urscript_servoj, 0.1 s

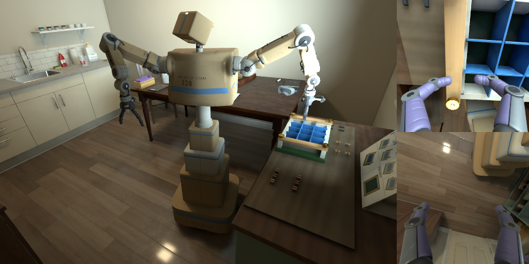R joints -38 136 19 130 -46 9 67, 294 -364 150, 0 0 -100, 0 100 0, 126, tips 0 -74 146, 0 74 147. L joints -5 125 -109 108 22 18 -104, -53 639 106, 0 0 -100, 99 -16 0, 39, tips 0 28 130, 0 -27 130. Torso joints 520. Base. Camera 1261 384 713, -82 -28 -49, -29 96 -6
servoj([-0.6655, 2.3749, 0.3288, 2.2611, -0.8071, 0.1624, 1.1680]) # right
rq_move(0) # right
set_thumb([0.000, -0.074, 0.146]) # right
set_index([0.000, 0.074, 0.147]) # right
servoj([-0.0803, 2.1754, -1.9035, 1.8855, 0.3897, 0.3096, -1.8098]) # left
rq_move(176) # left
set_thumb([0.000, 0.028, 0.130]) # left
set_index([0.000, -0.027, 0.130]) # left
set_torso([0.520])
set_base([0.000, 0.000, 0.0000])

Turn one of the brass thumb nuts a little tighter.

servoj([-0.6678, 2.3742, 0.3280, 2.2571, -0.8065, 0.1638, 1.1650]) # right
servoj([-0.0825, 2.1782, -1.9002, 1.8891, 0.3876, 0.3086, -1.8097]) # left
rq_move(177) # left
set_thumb([0.000, 0.028, 0.129]) # left
